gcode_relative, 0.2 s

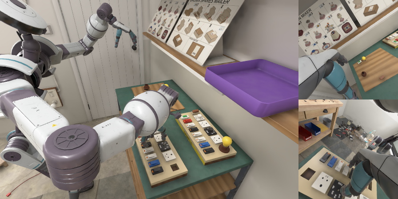R 606 -370 104, 20 0 -98, -98 -4 -20, 49, tips 21 10 153, 21 105 155, 9 54 93. L 610 330 412, 0 0 -100, -100 0 0, 119, tips 22 14 152, 30 -130 154, 6 -130 154. Base. Camera 431 -898 727, 23 80 -55, 96 -29 -2

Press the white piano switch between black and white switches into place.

T1 G91 G1 X9.4 Y0.6 Z-4.4 A0.0 B-3.4 C0.0 S48.4
